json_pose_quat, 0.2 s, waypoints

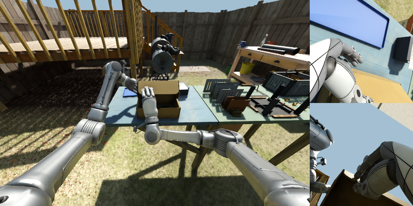R 638 53 176, 98 15 11, -11 -1 99, 9, tips 16 37 135, 25 60 134, 8 64 136, -11 62 131. L 771 69 128, -20 -94 -28, -61 -10 78, 80, tips 11 -3 134, 25 -100 135, 7 -100 135, -12 -100 131. Base. Head 0 36. Camera 143 0 458, 81 0 -58, 0 -100 0
{"right": {"position": [0.638, 0.053, 0.176], "rotation": [0.486, 0.431, 0.507, 0.566], "gripper": 0.009, "thumb": [0.016, 0.037, 0.135], "index": [0.025, 0.060, 0.134], "middle": [0.008, 0.064, 0.136], "ring": [-0.011, 0.062, 0.131]}, "left": {"position": [0.771, 0.069, 0.128], "rotation": [0.588, 0.732, -0.323, 0.120], "gripper": 0.080, "thumb": [0.011, -0.003, 0.134], "index": [0.025, -0.100, 0.135], "middle": [0.007, -0.100, 0.135], "ring": [-0.012, -0.100, 0.131]}, "base": [0.000, 0.000, 0.000], "head": [-0.001, 0.620]}

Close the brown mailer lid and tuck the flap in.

{"right": {"position": [0.639, 0.052, 0.166], "rotation": [0.448, 0.471, 0.553, 0.522], "gripper": 0.014, "thumb": [0.016, 0.035, 0.134], "index": [0.025, 0.068, 0.134], "middle": [0.007, 0.069, 0.135], "ring": [-0.011, 0.068, 0.130]}, "left": {"position": [0.768, 0.068, 0.125], "rotation": [0.578, 0.730, -0.339, 0.132], "gripper": 0.082, "thumb": [0.011, -0.002, 0.134], "ring": [-0.012, -0.097, 0.132]}, "head": [-0.002, 0.621]}
